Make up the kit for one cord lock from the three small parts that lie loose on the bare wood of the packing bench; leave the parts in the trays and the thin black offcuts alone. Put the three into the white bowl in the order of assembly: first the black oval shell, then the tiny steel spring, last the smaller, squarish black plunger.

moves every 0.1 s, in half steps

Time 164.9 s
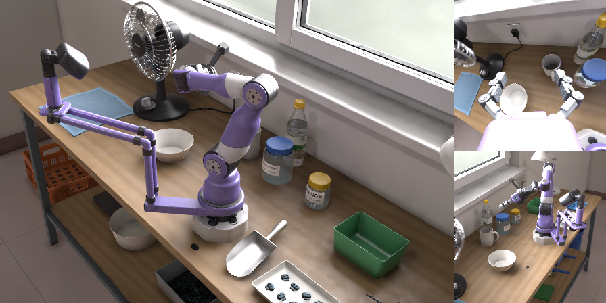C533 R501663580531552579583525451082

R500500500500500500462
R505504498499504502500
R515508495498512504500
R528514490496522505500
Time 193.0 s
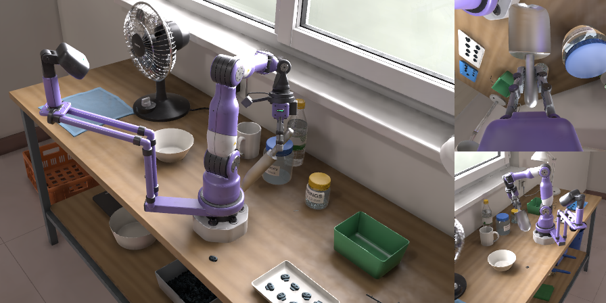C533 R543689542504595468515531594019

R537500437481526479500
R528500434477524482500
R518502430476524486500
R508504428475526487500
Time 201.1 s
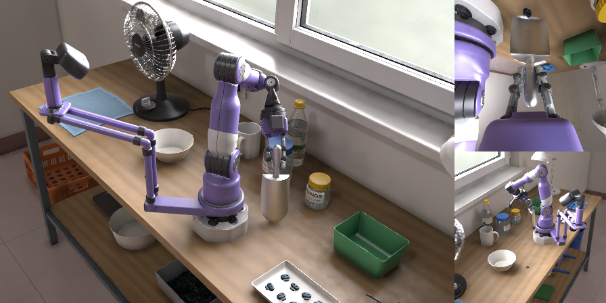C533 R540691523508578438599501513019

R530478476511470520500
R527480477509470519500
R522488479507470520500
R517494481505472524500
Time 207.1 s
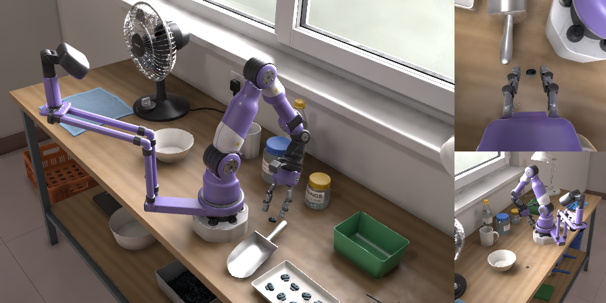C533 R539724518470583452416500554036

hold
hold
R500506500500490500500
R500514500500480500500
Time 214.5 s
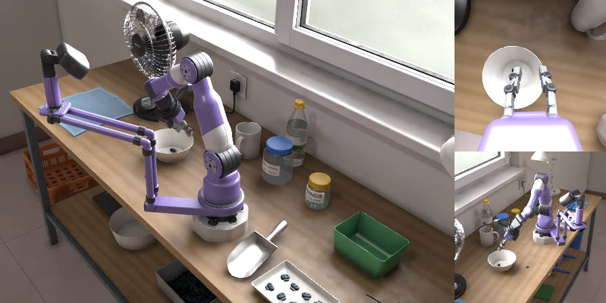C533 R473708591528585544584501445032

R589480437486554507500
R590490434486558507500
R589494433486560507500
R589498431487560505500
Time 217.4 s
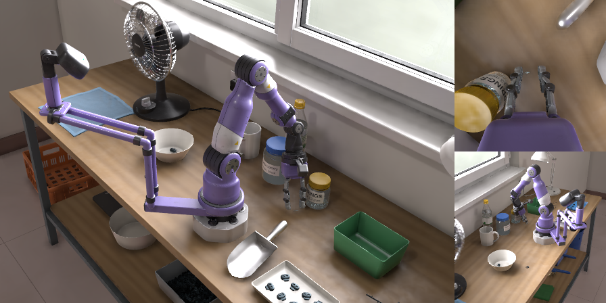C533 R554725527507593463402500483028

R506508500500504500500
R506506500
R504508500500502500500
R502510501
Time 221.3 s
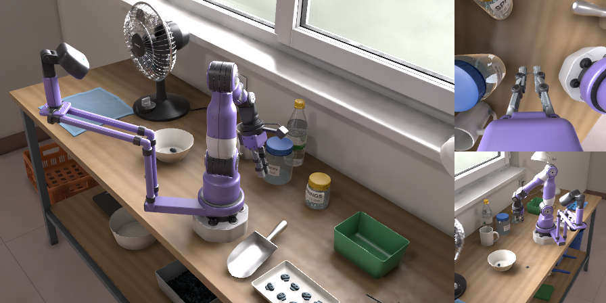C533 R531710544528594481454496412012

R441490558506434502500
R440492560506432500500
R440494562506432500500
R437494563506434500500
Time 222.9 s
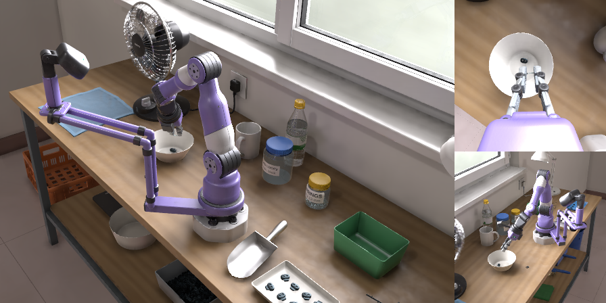C533 R466709590507583555599501486012

R462520523505480498500
R474516515503488499500
R485510509502492501500
R491506505
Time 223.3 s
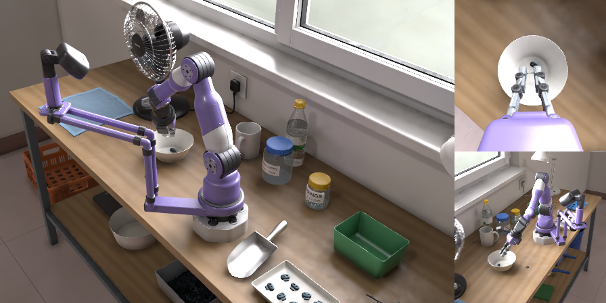C533 R462712593503582557600500494012

hold
R500500500500500500500
hold
R500502500
R500516500
R501534498
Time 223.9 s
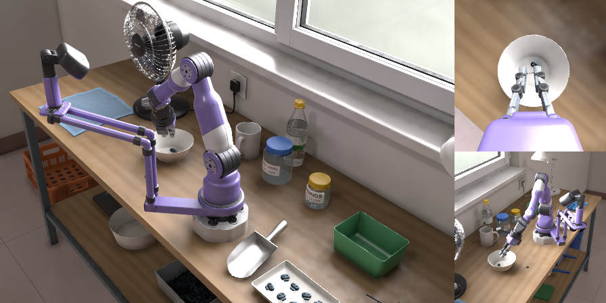C533 R461713593503582557600500494012

R502556496
R500568496
R499554497
R500530500500500500510
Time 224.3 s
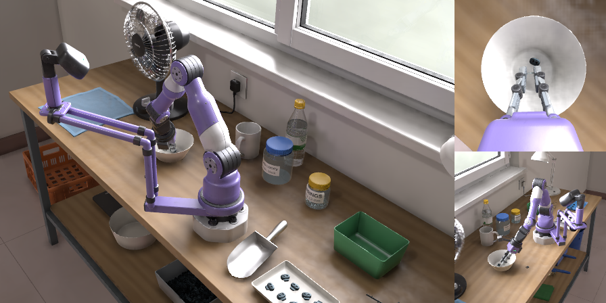C533 R461726593503582557600500494012

R500512500
hold
hold
hold
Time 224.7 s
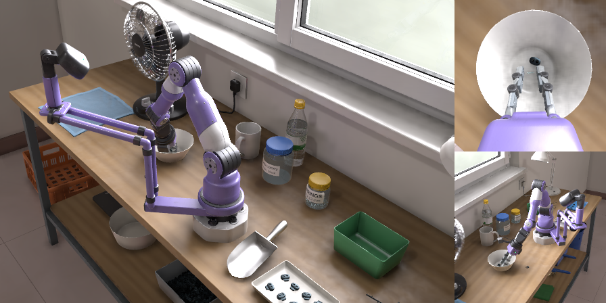C533 R461727593503582557600500494022

hold
hold
hold
R500496500
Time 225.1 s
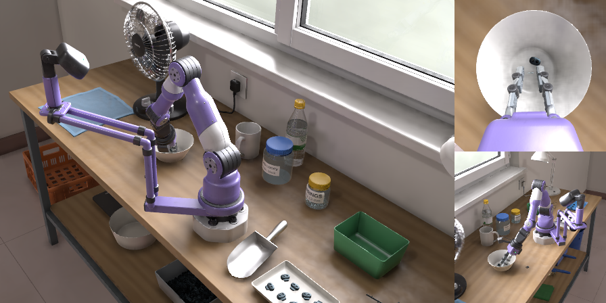C533 R461727593503582557600500494022

R498480499
R497458497
R492434488498498499500
R487422475496494500510
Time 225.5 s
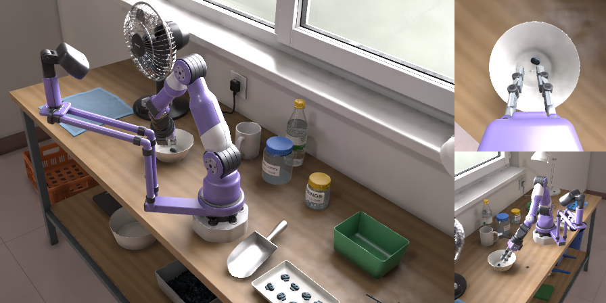C533 R461718591503582557600500495022

R480436450489486500500
R471460429485480500500
R466486421480474500500
R466510421478472500500
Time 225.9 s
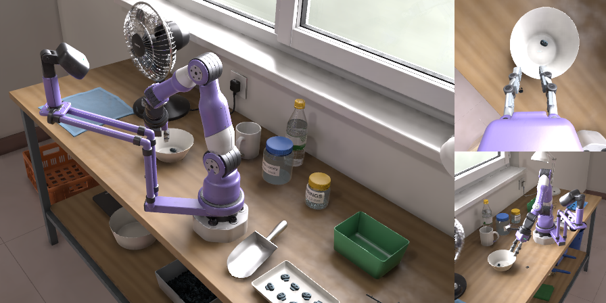C533 R456708580496587550600500506032

R467538434479472498500
R470560448480472496500
R478564465484476496500
R487554479489482495500
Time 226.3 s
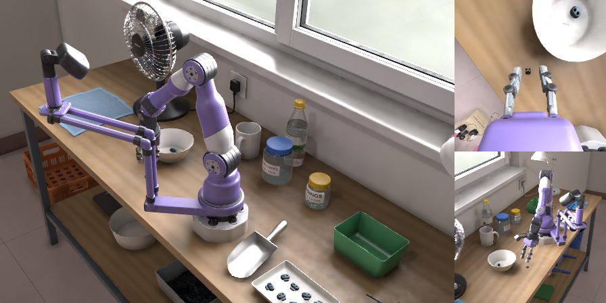C533 R449718567490593535596500527032

R492536488493490497500
R496520494
R499508497499498502500
hold
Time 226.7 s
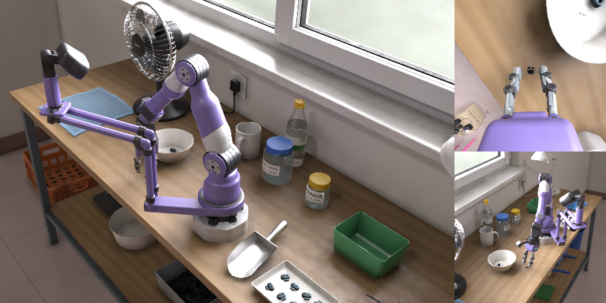C533 R447725564489595531594500533032

hold
hold
R500502500
R498506499500502500500
R498510499500504500500
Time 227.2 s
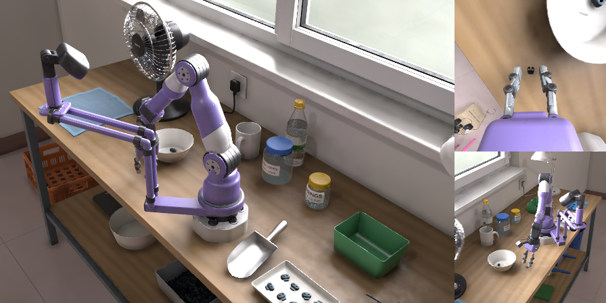C533 R447725564489595531594500533032

R500510500500504500500
R501510498500504500500
R501510498
R500510500
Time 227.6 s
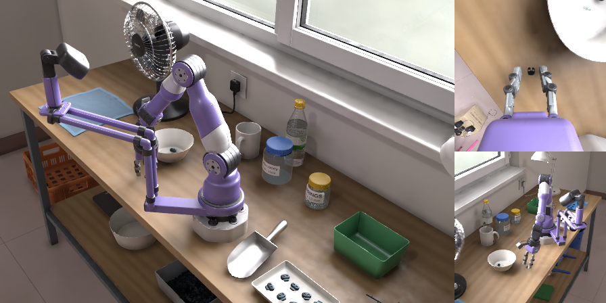C533 R447727564490595531595500530032

R500510500
R500510500
R500510500
R500510500
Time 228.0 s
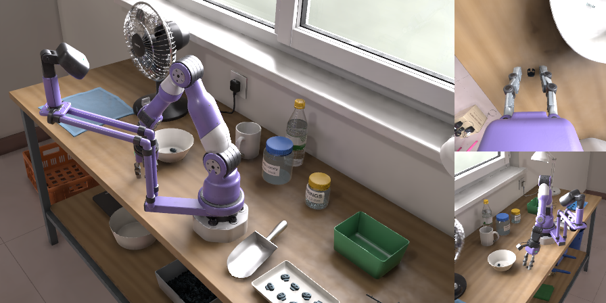C533 R447729564490594531595500530033

R500500500
hold
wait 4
R500500500500500500479
hold
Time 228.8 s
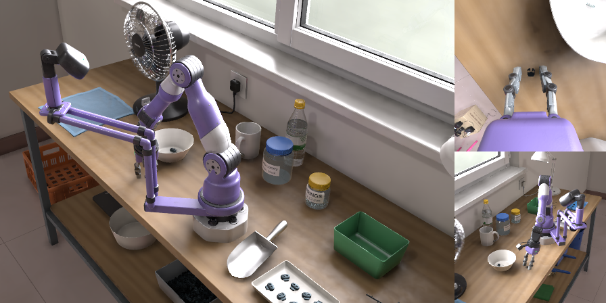C533 R447729564490595531595500530032

hold
hold
hold
hold
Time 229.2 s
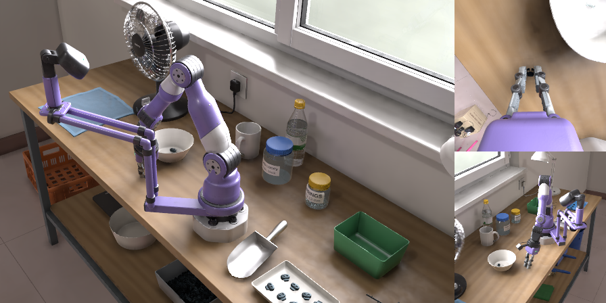C533 R447729564490595531595500530014

hold
hold
R503484503504502502500
R505462509507504503500
R511438515509504504500
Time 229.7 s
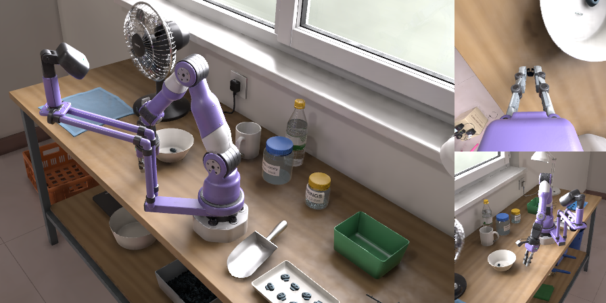C533 R448723565489593535596501529014

R519424523513504505500
R529430540515506506500
R534444558516506504500
R539466573516506502500
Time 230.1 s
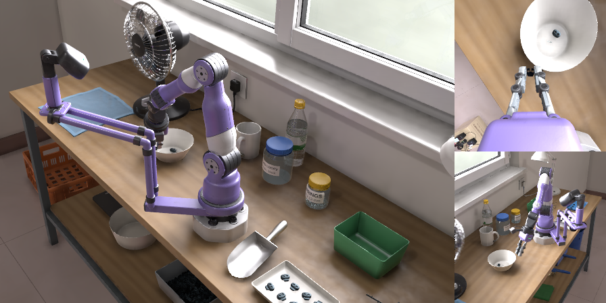C533 R455709575486588545597502525014

R544486577517506501500
R538504564515506500500
R529514549513506501500
R519516532511504500500
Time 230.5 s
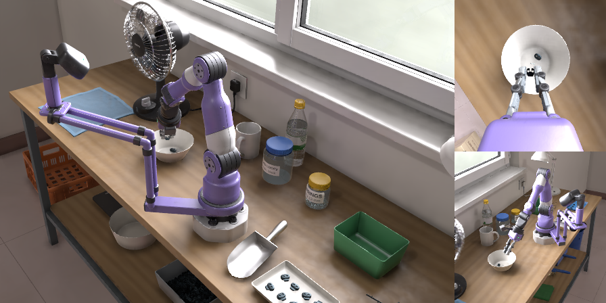C533 R462710588488583554598501521014

R511514520
R507508509
R503504503
R500500500502500501500
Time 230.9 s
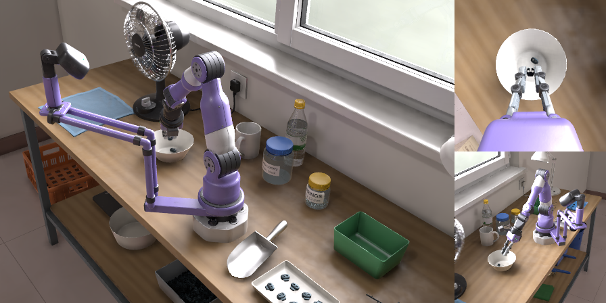C533 R463712590488582556598500521014

hold
hold
R500518500
R500538500
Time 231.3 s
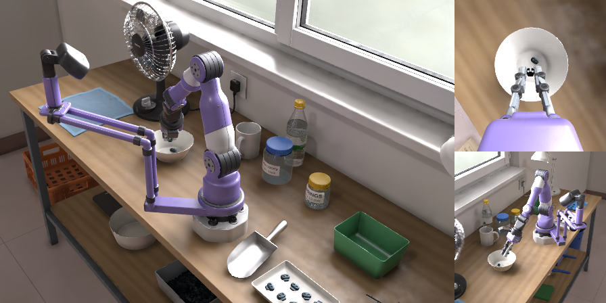C533 R463715590488582556598500521014

R502556501
R502566501
R501554498
R501532498500500500511
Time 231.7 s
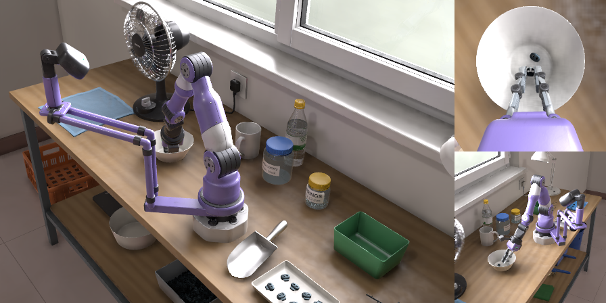C533 R463727590488582556598500521014

hold
R500502500
R500500500
hold
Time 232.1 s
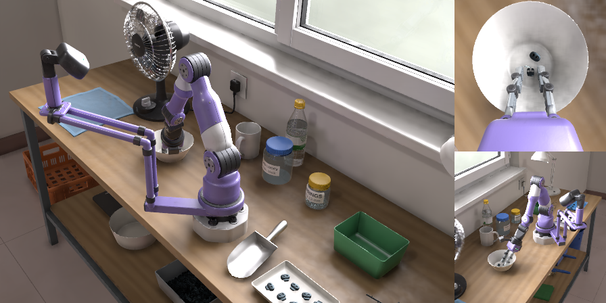C533 R463727590488582556598500521025

hold
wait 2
R500482500
R501462498
R500442496
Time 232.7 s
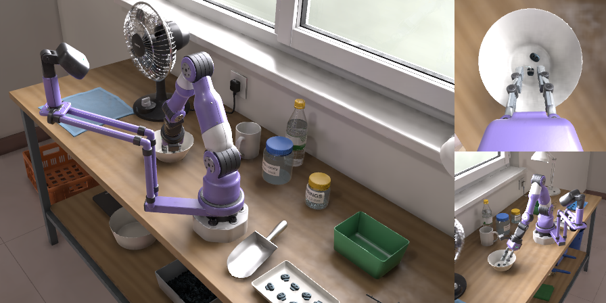C533 R464723590488582556598500521025

R500426494500500500540
R503420488500502500540
R502420484500500500540
R503420482500500500540
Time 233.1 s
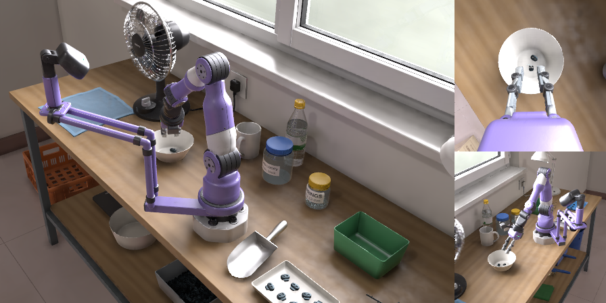C533 R464706587488582556598500521026

R504424480500500500540
R503440482500500500540
R504458486
R501478492
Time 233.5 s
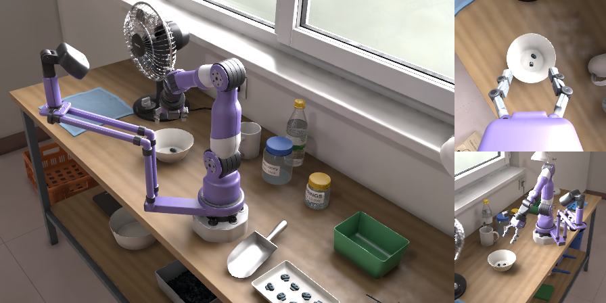C533 R465693583488582556598500521066

hold
hold
hold
hold
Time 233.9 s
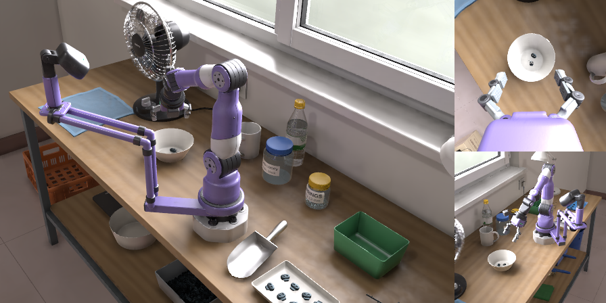C533 R465692583488582556598500521082

hold
hold
hold
hold
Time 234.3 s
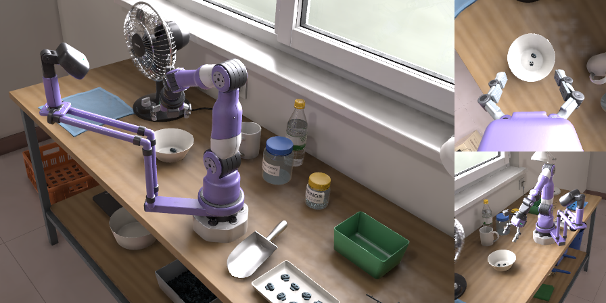C533 R465692583488582556598500521082

hold
hold
hold
hold
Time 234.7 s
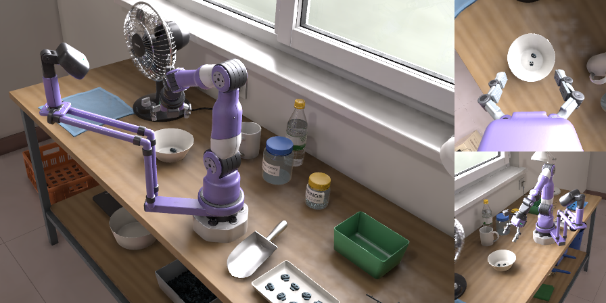C533 R465692583488582556598500521082

done
